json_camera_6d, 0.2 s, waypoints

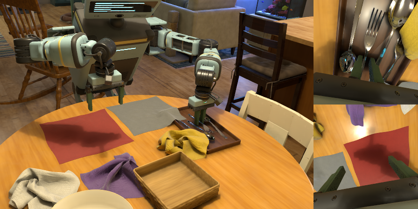R -190 -2 1155, -5 88 47, -86 20 -47, 110. L 189 74 1375, -5 89 46, -86 19 -46, 18. Base. Camera 717, 5 -88 -47
{"right": {"position": [-0.190, -0.002, 1.155], "rotation": [0.505, 0.425, -0.751, -0.862, 0.199, -0.467], "gripper": 0.110}, "left": {"position": [0.189, 0.074, 1.375], "rotation": [0.500, 0.422, -0.757, -0.865, 0.193, -0.464], "gripper": 0.018}, "base": [0.000, 0.000, 0.000]}

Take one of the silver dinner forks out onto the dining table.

{"right": {"position": [-0.190, -0.002, 1.155], "rotation": [0.505, 0.425, -0.751, -0.862, 0.199, -0.467], "gripper": 0.110}, "left": {"position": [0.189, 0.075, 1.375], "rotation": [0.500, 0.421, -0.757, -0.865, 0.193, -0.464], "gripper": 0.000}, "base": [0.000, 0.000, 0.000]}
